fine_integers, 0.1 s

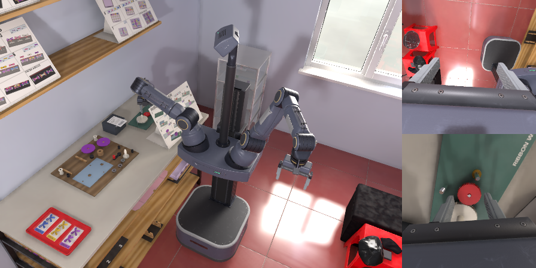R -168 -662 53, 0 0 -100, -47 88 0, 56. L 341 463 408, 0 0 -100, 0 -100 0, 110. Base. Camera 1375 497 1441, -70 -32 -64, -45 89 4
-16767,-66165,5288,7601,-30450,-2,5642,34109,46272,40772,-31409,1,18,11000,0,0,0

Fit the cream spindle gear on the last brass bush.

-15094,-65562,9314,7735,-30418,-14,2842,34115,46280,40763,-31413,0,41,11000,13,-4,1
